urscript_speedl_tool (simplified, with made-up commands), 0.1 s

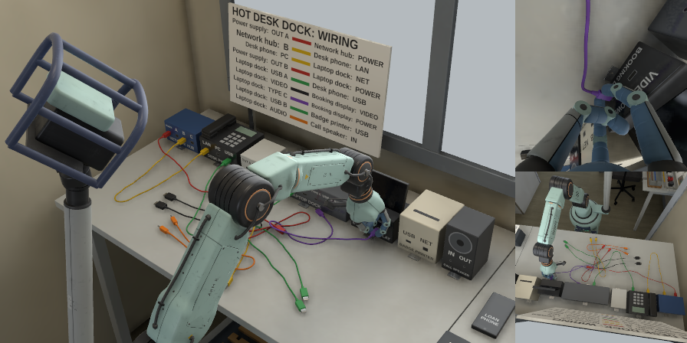R 222 1137 1301, 25 95 16, 66 -29 69, 19, tips 0 28 103, 12 3 147, -11 3 147. Base. Camera 1179, -4 58 81, 100 7 0

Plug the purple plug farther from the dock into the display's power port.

speedl(in_tool([-0.004, 0.002, 0.001, -0.08, 0.06, -0.14]), a=5)
rq_move(225)
set_thumb([0.000, 0.000, 0.000])
set_index([0.000, 0.000, 0.000])
set_middle([0.000, 0.000, 0.000])
set_base([0.000, 0.000, 0.00])
